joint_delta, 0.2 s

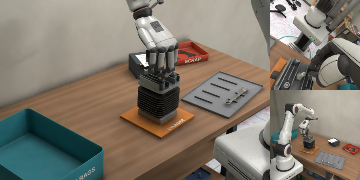R joints -25 26 87 -37 127 148, 468 203 211, 2 1 -100, -98 -19 -2, 4, tips 22 50 176, 33 73 174, 8 77 174, -14 57 94, -31 56 84. Torso joints 508. Base. Camera -661 964 904, 75 -44 -49, -49 -87 2

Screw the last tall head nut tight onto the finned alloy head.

R495489504478526473524t499501500i502528507m504523509r500501499l501500499
